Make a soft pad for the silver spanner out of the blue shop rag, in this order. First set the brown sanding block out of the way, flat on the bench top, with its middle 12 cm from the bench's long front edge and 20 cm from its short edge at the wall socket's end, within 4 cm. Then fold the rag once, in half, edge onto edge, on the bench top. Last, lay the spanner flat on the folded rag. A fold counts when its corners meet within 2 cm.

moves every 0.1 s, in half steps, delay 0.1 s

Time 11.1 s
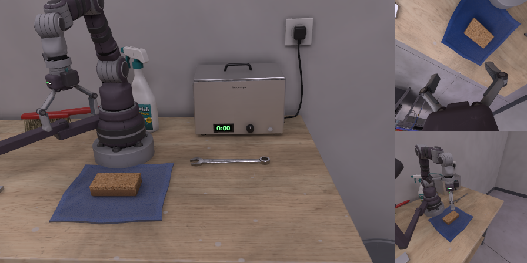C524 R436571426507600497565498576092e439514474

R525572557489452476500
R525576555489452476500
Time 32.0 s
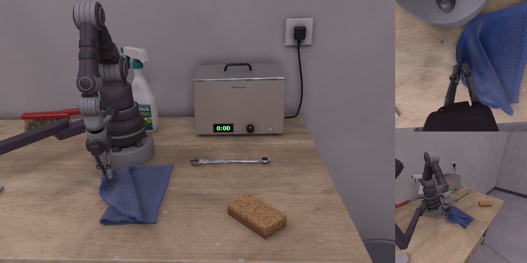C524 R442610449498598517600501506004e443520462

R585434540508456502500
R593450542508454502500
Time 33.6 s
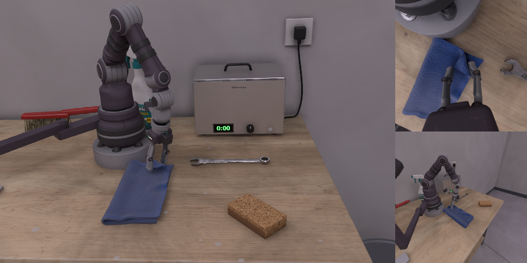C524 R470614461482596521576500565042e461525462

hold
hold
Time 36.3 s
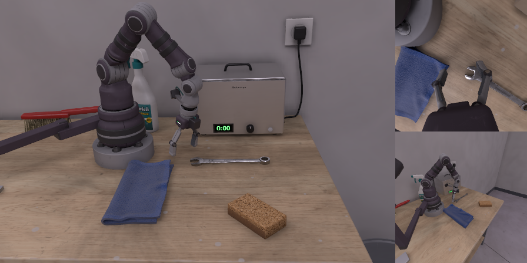C524 R488609475483597518570499571051e468525468

R550472495492456486500
R556480495492454486500
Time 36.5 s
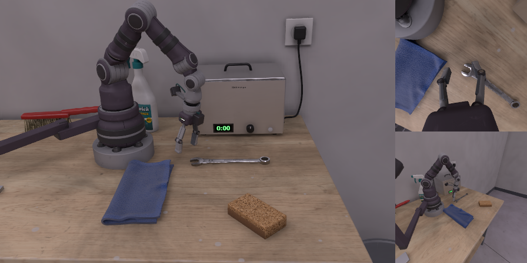C524 R491608475485598515564498577040e469524470

R560488493492454486500
R564496493492454486500
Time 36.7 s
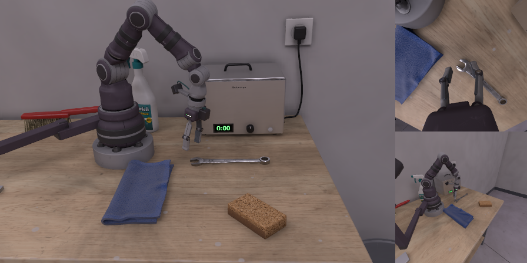C524 R495606474487598512554498584040e470524472

R564502493492452484500
R564510493492452484500
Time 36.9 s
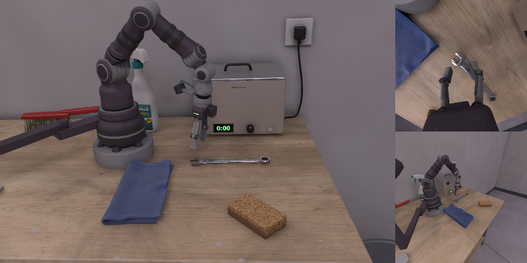C524 R500606474489599508543497590040e472526473

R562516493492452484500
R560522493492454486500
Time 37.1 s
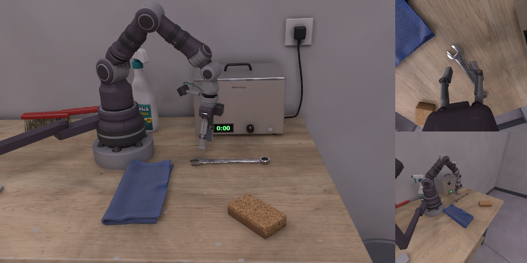C524 R504606474492600505531497595040e474527474

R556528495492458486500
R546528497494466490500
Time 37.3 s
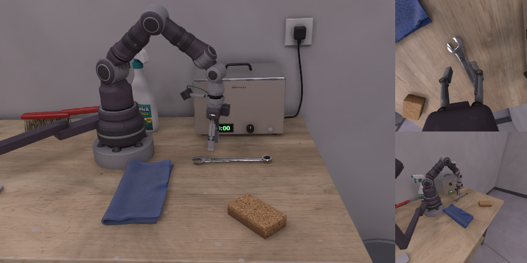C524 R510609473496600502517498599040e477529474

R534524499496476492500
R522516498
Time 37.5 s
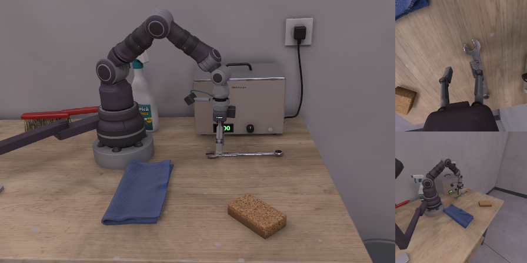C524 R513610473498600501511499599040e479532475

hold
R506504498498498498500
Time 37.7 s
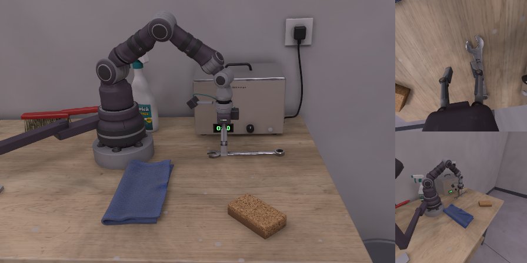C524 R514612473499600500507500600040e480532475

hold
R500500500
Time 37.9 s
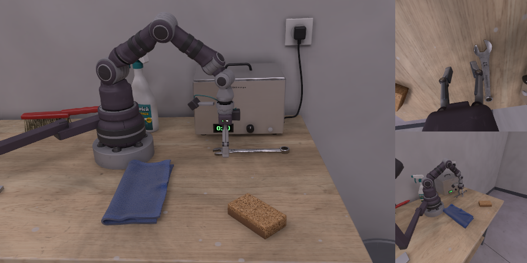C524 R515612473500600500506500600040e480533475

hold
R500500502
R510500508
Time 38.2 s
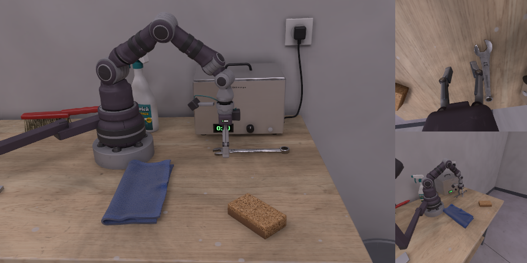C524 R515612473500600500506500600040e480533475

R524502519
R547502537500498500500
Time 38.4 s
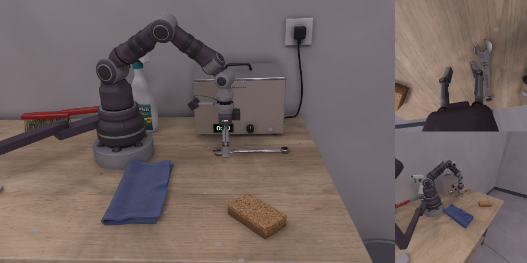C524 R515612473500600500506500600040e481533476

R565504551
R575510562
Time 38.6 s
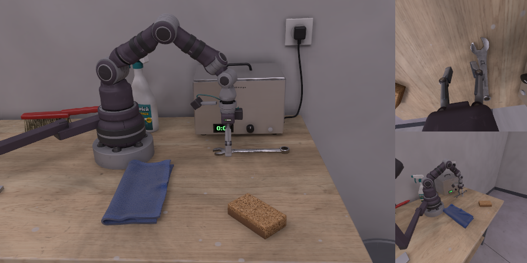C524 R519612476500600500506500600040e483536478

R573518562502498500500
R557528549
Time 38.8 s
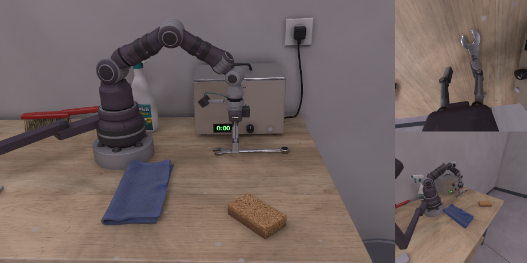C524 R524613481500600499506501600040e486540482

R539534533
R522532518500498498500
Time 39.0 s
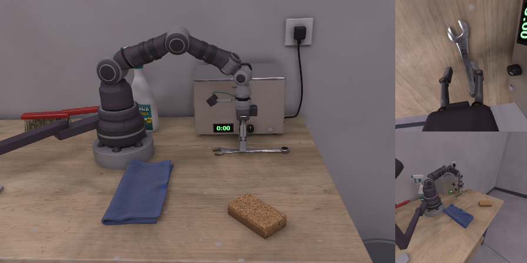C524 R529615485499600500505500600040e489545485

R510526508
hold
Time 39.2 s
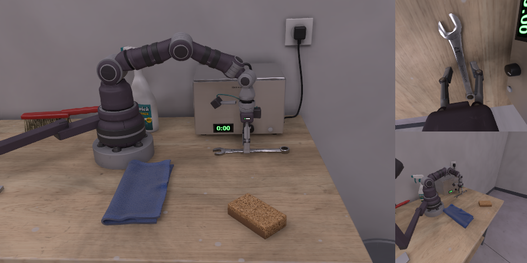C524 R530617486500600500505500600040e489548486

R502508500
hold
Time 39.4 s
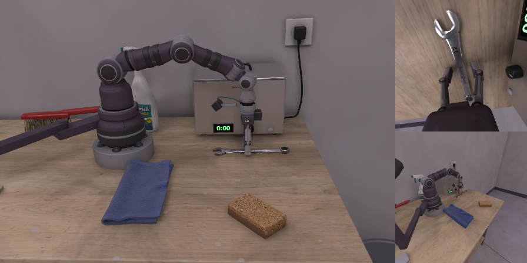C524 R531619486500600500504500600040e490548486

R500500500500500500460
R500500500
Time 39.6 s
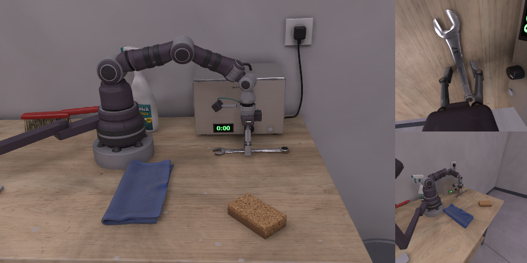C524 R531619486500600500504500600040e490548486

hold
hold
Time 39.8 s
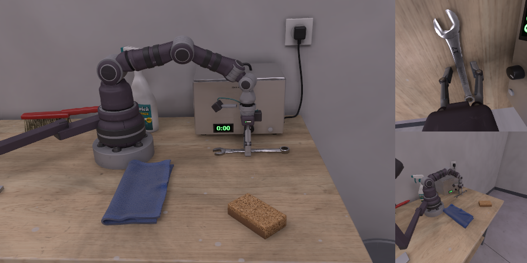C524 R531619486500600500504500600037e490548486

hold
hold
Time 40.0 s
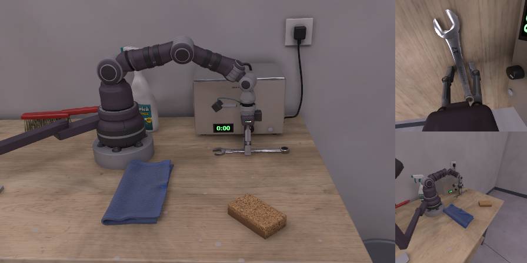C524 R531619486500600500504500600023e490548486

hold
hold
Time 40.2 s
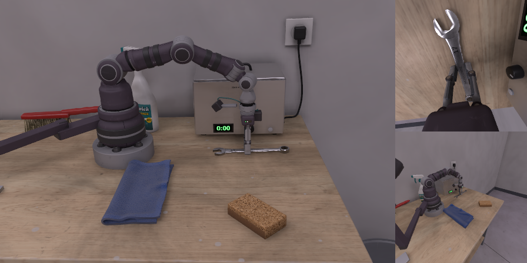C524 R531619486500600500504500600018e490548486

R500500500
R500492500
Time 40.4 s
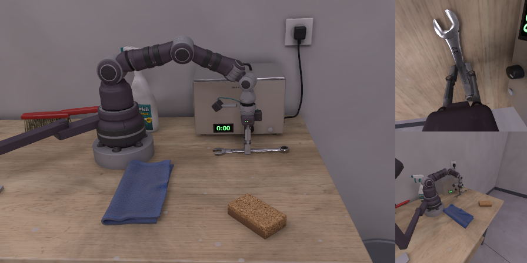C524 R531619486500600500504500600017e490548486

R500482500
R500464500
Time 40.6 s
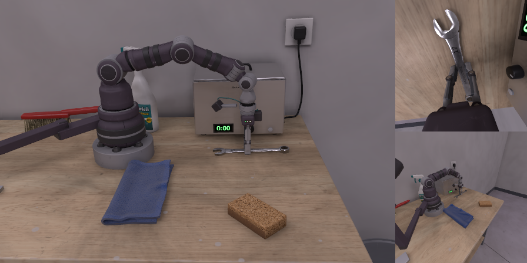C524 R531618486500600500504500600017e489548486

R500450500
R500446500
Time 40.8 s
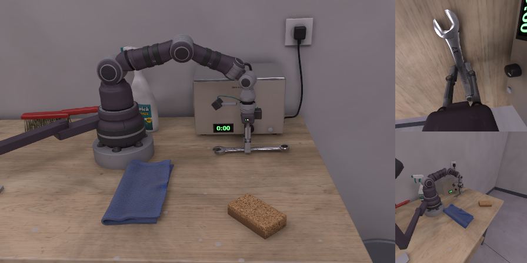C524 R531616486500600500504500600017e489546486

R500454500
R500470500
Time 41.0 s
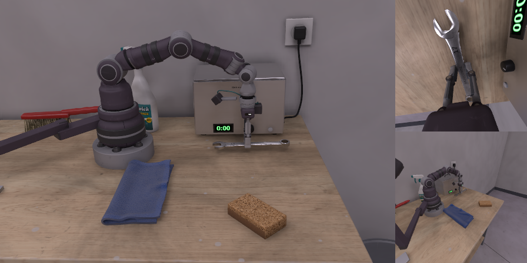C524 R531611486500600500504500600017e488543486

hold
hold
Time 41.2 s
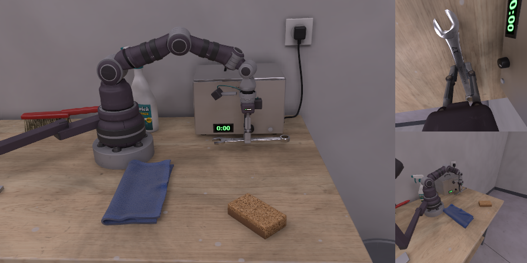C524 R531609486500600500504500600017e488542486

hold
hold
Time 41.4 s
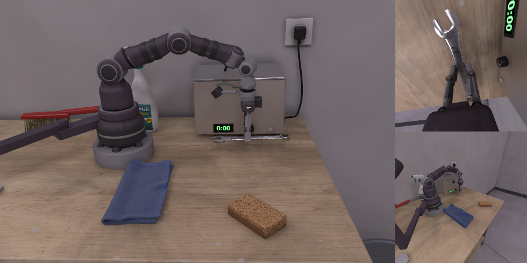C524 R531609486500600500504500600017e488542486

R494498494500506500500
R484496488500512500500
R469492475500526500500
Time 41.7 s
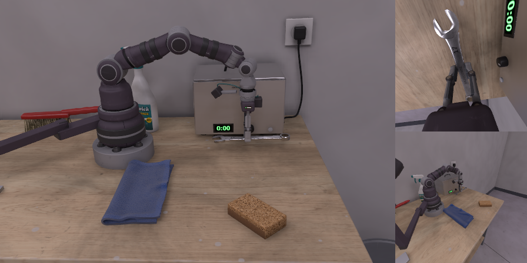C524 R530609486500600500506500600017e487542486

R455488465500536500500
R441488455500546500500
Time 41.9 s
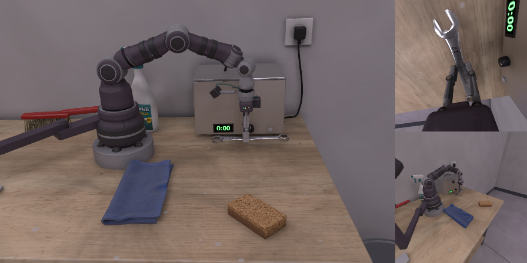C524 R528608484500600500512500599017e486539483

R433486451500552500500
R427488450500554502500
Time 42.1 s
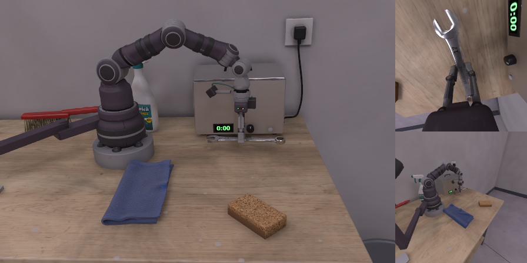C524 R524607481500600500524500597017e483535479

R425488450500556502500
R425490450500556502500e449464455
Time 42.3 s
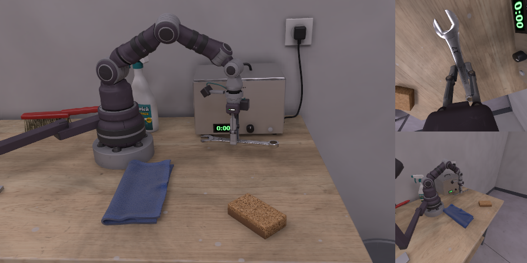C524 R519606477500600500537500593017e479531476

R425492450500556500500
R425494452500556500500
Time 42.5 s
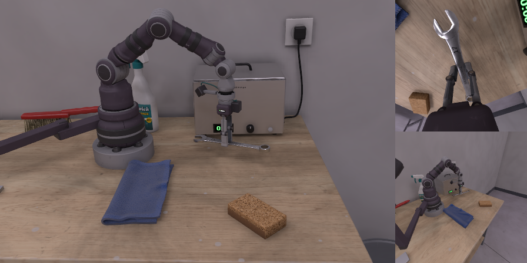C524 R512606472500600500554500584017e475529472

R423494452500556500500
R423496452500556502500
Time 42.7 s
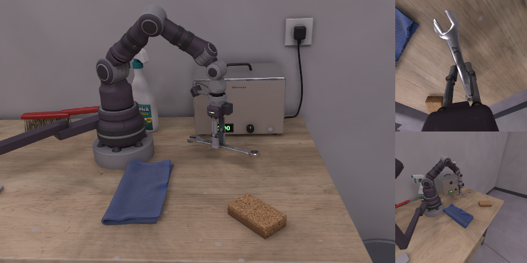C524 R507605469500600500563500578017e471526470

R423496452500556502500
R423498454500556502500
